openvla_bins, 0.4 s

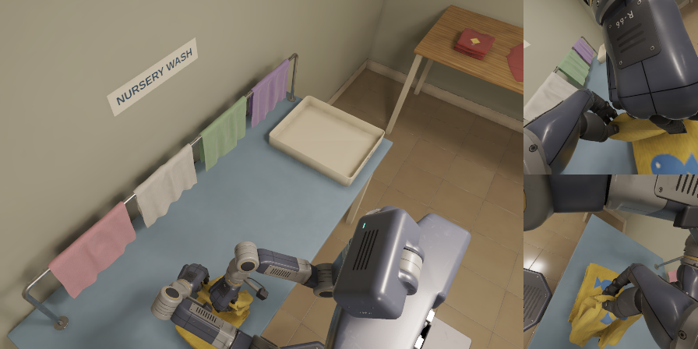R -104 419 1207, 8 54 84, -77 57 -29, 3, tips 14 33 126, 23 50 126, 8 52 126, -10 43 56, -22 41 51. L -197 361 1247, 2 50 87, -35 82 -46, 2, tips 14 -35 126, 25 -53 126, 4 -51 127, -10 -43 56, -22 -42 51. Base. Camera 2218, 3 -61 -79

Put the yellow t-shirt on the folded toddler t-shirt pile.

113 152 128 136 135 123 0 128 128 128 128 128 128 128 128 128 128 128 128 128 128 128 114 152 128 138 132 126 0 128 128 128 128 128 128 128 128 128 128 128 128 128 128 128 128 128 128
